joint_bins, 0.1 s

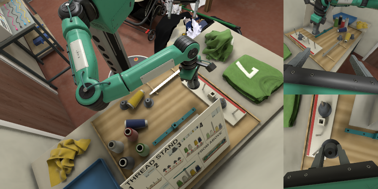R joints 82 44 -82 101 -109 85 57, 650 -216 140, 28 0 -96, 0 -100 0, 35. L joints 33 30 -24 132 -103 72 -16, 471 41 253, 22 -88 -41, -97 -21 -7, 110. Torso joints 623. Camera 704 -587 769, -35 30 -89, 86 49 -17

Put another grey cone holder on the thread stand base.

128 120 128 118 127 125 120 0 128 128 128 128 128 128 128 255 128
